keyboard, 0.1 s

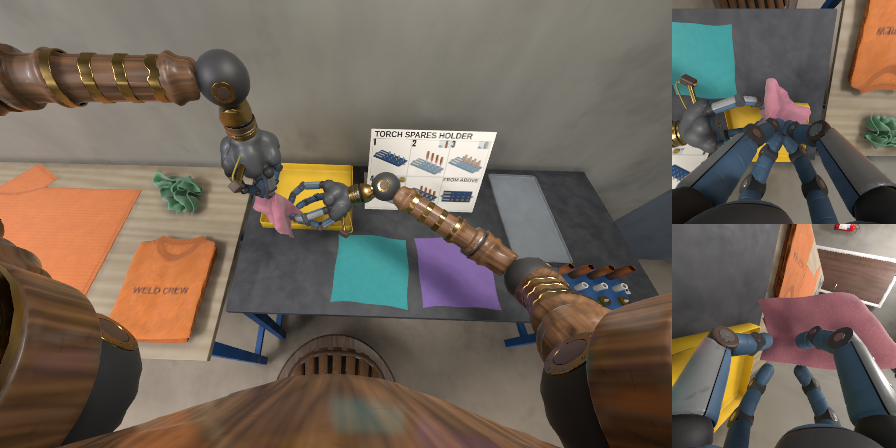R -120 677 454, -92 38 -3, -34 -79 50, 50, tips 0 -35 179, 35 0 179, 0 35 178, -35 0 179. L -181 519 412, 0 100 0, -73 0 -68, 2, tips 0 9 180, 11 1 182, -1 -13 181, -12 -4 179. Base. Camera 848, 0 86 51, 100 0 0

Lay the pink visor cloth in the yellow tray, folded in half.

R> a3 f2 L> x2
